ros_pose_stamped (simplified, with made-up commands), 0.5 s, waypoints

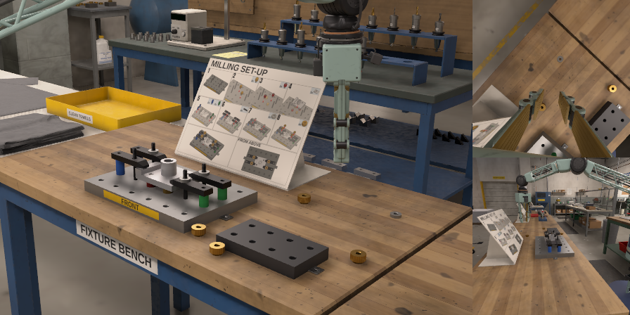R 1059 -312 998, 2 -6 -100, -83 -56 1, 43. Camera -124 -1056 1436, 70 63 -32, 67 -74 1
pose: {position: {x: 1.0586, y: -0.3115, z: 0.9978}, orientation: {x: 0.882, y: -0.470, z: 0.022, w: 0.020}}
gripper: {position: 0.0428}

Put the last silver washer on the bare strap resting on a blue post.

pose: {position: {x: 1.1046, y: -0.4125, z: 0.9575}, orientation: {x: 0.913, y: -0.400, z: 0.070, w: 0.033}}
